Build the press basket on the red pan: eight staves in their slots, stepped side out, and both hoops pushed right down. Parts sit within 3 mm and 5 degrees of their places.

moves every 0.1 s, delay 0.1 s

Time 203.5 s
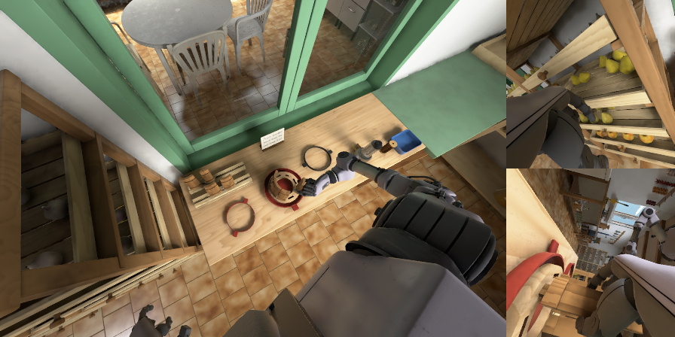C568 R556704310411537525468487406020t515522624i522568626m505545564r488542557l472540552e623623277 L423674193484598507590517460034t515488624i523420625m505457574r489460566l473462560e504623118 E459568

R500504500
R500505500
R501504500
R500502500
hold
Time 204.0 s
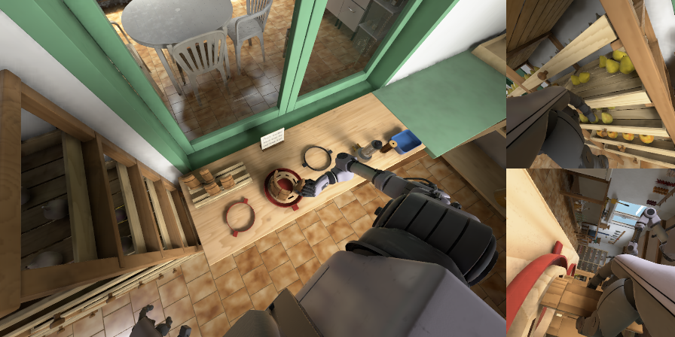C568 R556706310411537525468487406020t515522624i522568626m505545564r488542557l472540552e621625277 L423674193484598507590517460034t515488624i523420625m505457574r489460566l473462560e504623118 E459568

Rt500508499i499492498r500501499l500501499
Rm500500499
Rt500510498i499490498
Rt501510498
hold
R500500501
hold
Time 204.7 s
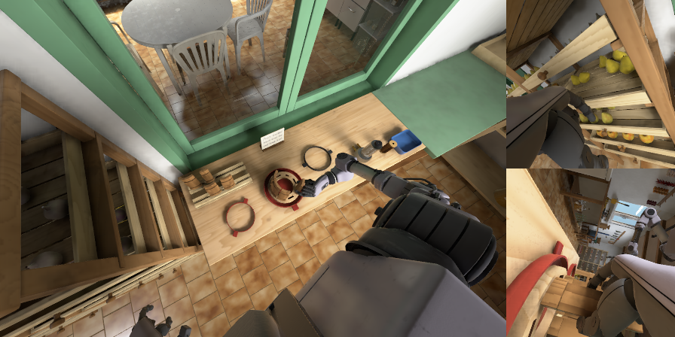C568 R556706310411537525468487406019t514523624i522568626m505545563r488543556l472540551e621625276 L423674193484598507590517460034t515488624i523420625m505457574r489460566l473462560e504623118 E459568

hold
Rt501511498i499488497
Rt501512497i499487496
Rt501514497i499485496
Rt501507499i500493498
Rt500499500i500501500
hold
Rt500499500i500501500
Rt500499500
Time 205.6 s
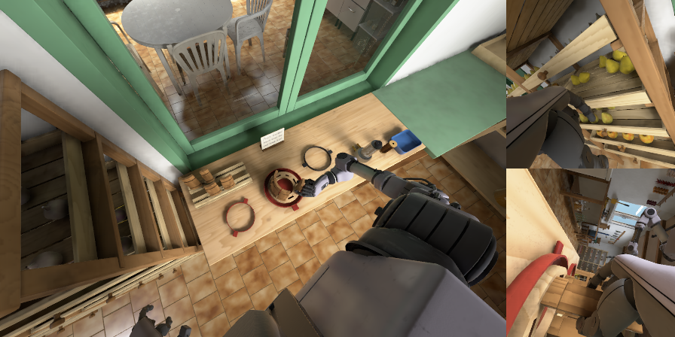C568 R556706310411537525468487406021t515521624i522570626m505545563r488543556l472540551e621625277 L423674193484598507590517460034t515488624i523420625m505457574r489460566l473462560e504623118 E459568

Rt500499500i500501500
Rt500495500i500505500m500500501
Rt500492500i501509500m500499505r500498504l500498504
Rt500490500i501511500m500498507r500499505l501497506
Rt500489500i501511500m500498508r500499505
Rt501493500m500500506r500499505l500499504
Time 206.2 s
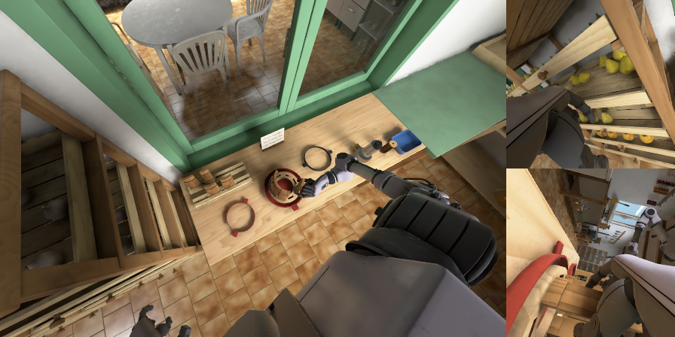C568 R556706310411537525468487406035t514512624i523580626m505543568r488542560l473538556e621625277 L423674193484598507590517460034t515488624i523420625m505457574r489460566l473462560e504623118 E459568

Rm500501504r500499505l500500503
Rr500499504
hold
Rt500501500m500500501
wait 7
R501499500
R502498499
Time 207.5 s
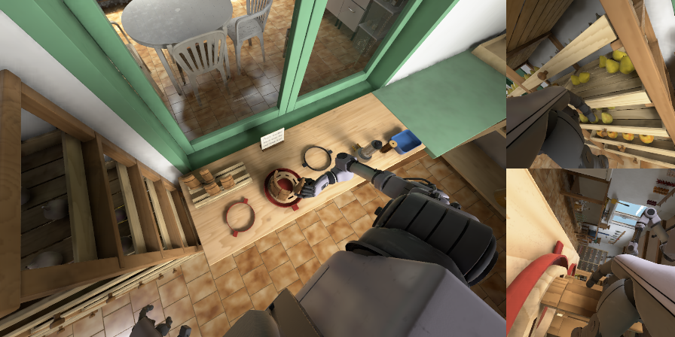C568 R556706310411537525468487406042t515507624i524585626m505544574r489540566l473538559e621625277 L423674193484598507590517460034t515487624i523420625m505457574r489460566l473462560e504623118 E459568

R506495498
R512492497
R517489496
R519487495
R518487495
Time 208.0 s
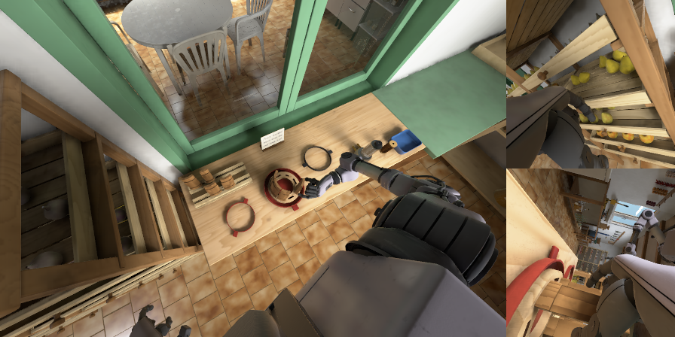C568 R561703309411537525468487406042t515508624i524585626m505544574r489540566l473538559e625620277 L423674193484598507590517460034t515488624i523420625m505457574r489460566l473462560e504623118 E459568

R517488496
R513491497t500502500i500497500
R508494497t500506500i500494500
R504497498t500509500i499491500
Rt500510500i499490500
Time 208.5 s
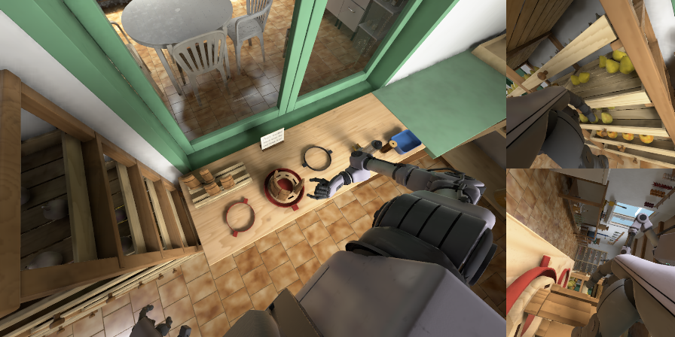C568 R569697307411537525468487406039t515509624i524583626m505544574r489540566l473538559e631611279 L423674193484598507590517460034t515488624i523420625m505457574r489460566l473462560e504623118 E459568

Rt500509500i499489500
Rt500508500i500494500
Rt500506500i500495500
Rt500502500i500494499
Rt500499500i500498500 L500499500
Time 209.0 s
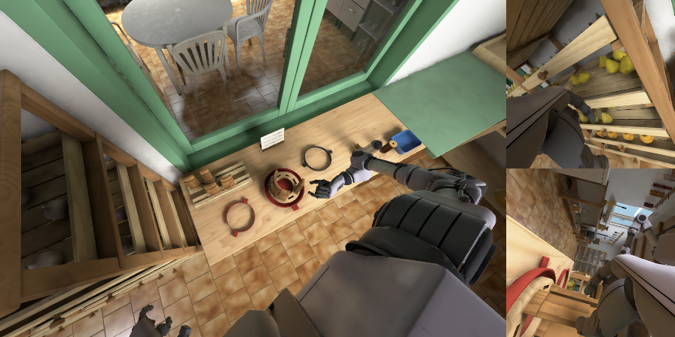C568 R569697307411537525468487406019t515523624i523570626m505544574r489540566l473538559e631611279 L423674193484598507590517460034t515488624i523420625m505457574r489460566l473462560e504623118 E459568

R500495500t500501500e500495500 L500495500e500495500
R500487500e500487500 L500488500e500487500
R500480500e500479501 L500481500e500480500
R500475500e502474502 L500475500e499478499
R500475500e502474503 L500475500e499479498
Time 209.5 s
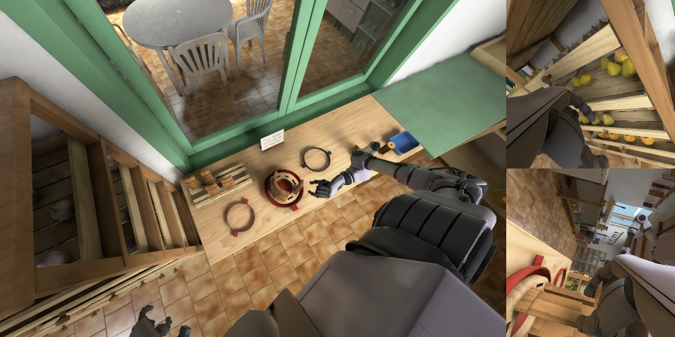C568 R568695305411537525468487406017t515524624i522568626m505544574r489540566l473538559e630608279 L422672192484598507590517461034t515488624i523420625m505457574r489460566l473462560e503621116 E459568

R500479500e501478501 L500479500e500480499
R500480500e500480500 L500480500e500480500
R500481500e499481500 L500480500e500480501
R500481500e499481500 L500480500e500480501
R500482500e499482499 L500482500e501481501
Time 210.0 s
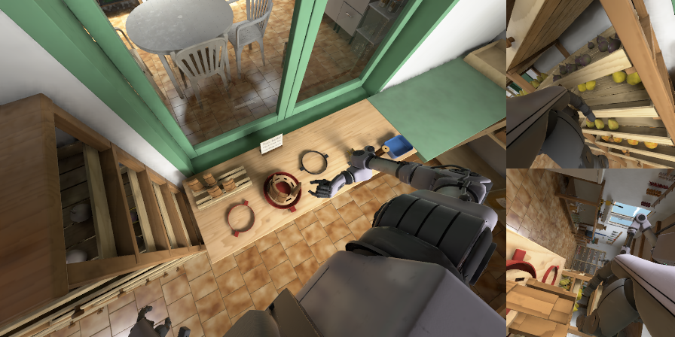C568 R570692304410537524470487406017t515524624i522568626m505544574r489540566l473538559e633606278 L425669188484599506591517462034t515487624i523420625m505457574r489460566l473462560e508619113 E459568

R500486500e497487497 L500487500e502482502
R500494500e497494497 L500494500e502489502
hold
hold
hold
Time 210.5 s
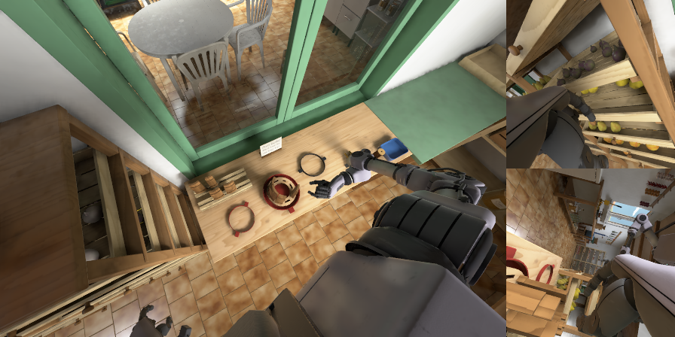C568 R568697299411537525468487406017t515524624i522568626m505544574r489540566l473538559e629611271 L421674186484598507590517460034t515488624i523420625m505457574r489460566l473462560e503623110 E459568

R500499500
hold
B496506506
B489516517
B480528529
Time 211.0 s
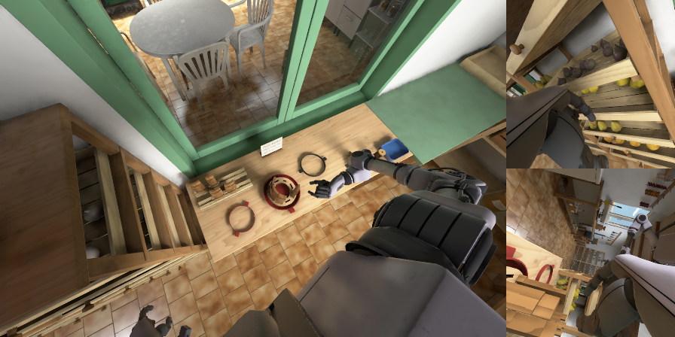C568 R568697304411537525469487406017t515524624i522568626m505544574r489540566l473538559e630611277 L422674190484598507590517461034t515487624i523420625m505457574r489460566l473462560e503623115 E459568

L499499498 B472538539
B467544545
B465546549
B466545548
B470541543
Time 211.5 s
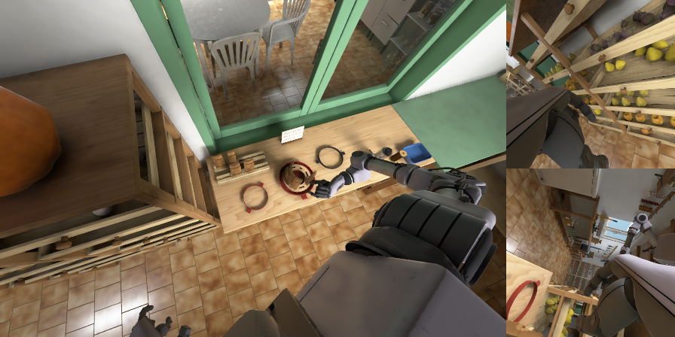C568 R566690304410537523471487405017t515524624i522568626m505544574r489540566l473538559e630604280 L422667187484598506591517463034t515488624i523420625m505457574r489460566l473462560e505616117 E459568

B475534535
B483523525
B492510512
hold
hold
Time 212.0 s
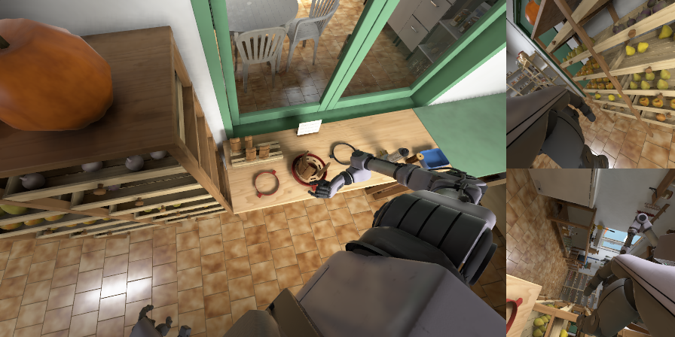C568 R568696307410537524469487406017t515524624i522568626m505544574r489540566l473538559e630610281 L423673192484598507591517461034t515488624i523420625m505457574r489460566l473462560e505622117 E459568

hold
hold
hold
R498498502503498500500
R496497505506496499500
R492495511513491497500
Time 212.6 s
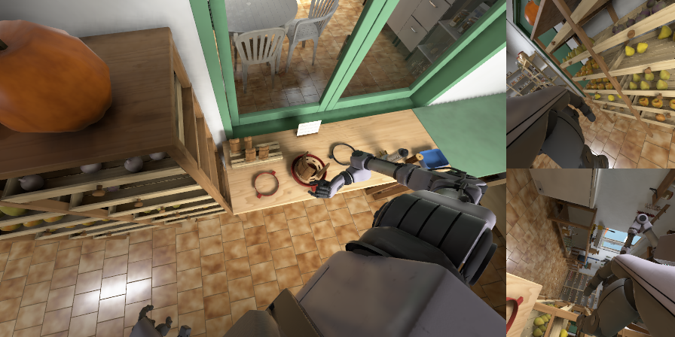C568 R568696307410537524470488405017t515524624i522568626m505544574r489540566l473538559e630610281 L423673192484598507591517461034t515488624i523420625m505457574r489460566l473462560e505622117 E459568

R488494516520486496500
R484494521525482496500
R482496522527480496500
R481498523527478496500
R481499524527477496500
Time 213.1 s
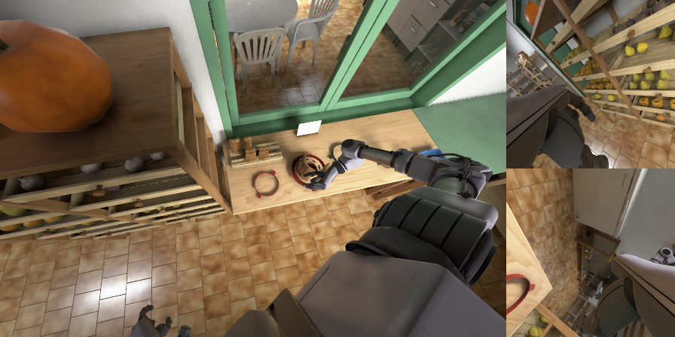C568 R561693316407535512498527404017t515524624i522568626m505544574r489540566l473538559e630604289 L423673192484598507591517461034t515488624i523420625m505457574r489460566l473462560e505622117 E459568

R480499524526477496500
R480500524526477496500
R480501524525476496500
R480501523524476495500
R480500523524475494500
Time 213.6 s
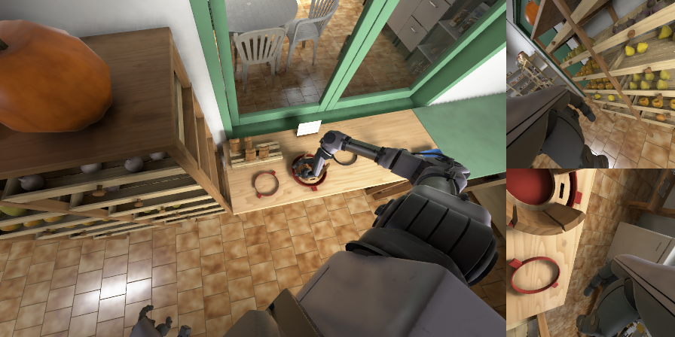C568 R550693328410541488539567437017t515524624i522568626m505544574r489540566l473538559e624612291 L423673192484598507591517461034t515488624i523420625m505457574r489460566l473462560e505622118 E459568

R481501523523474494500
R480501523522474494500
R478502522522473493500
R478502521522473492500
R478502522521473491500
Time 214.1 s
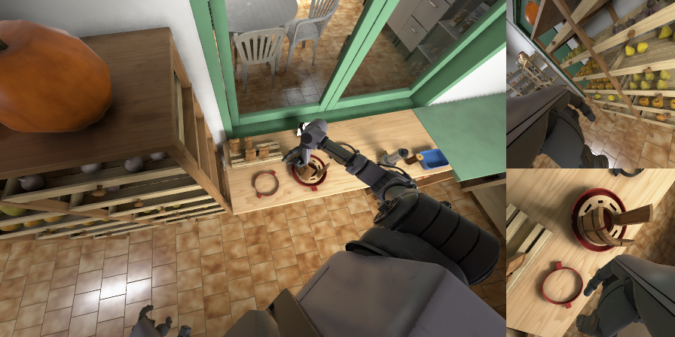C568 R540694340426560468564577496017t515524624i522568626m505544574r489540566l473538559e605632288 L423673192484598507591517461034t515488624i523420625m505457574r489460566l473462560e505622118 E459568

R477503523520473490500
R476504522519472488500
R476504521519472487500
R476505520519472486500
R477506519519473484500
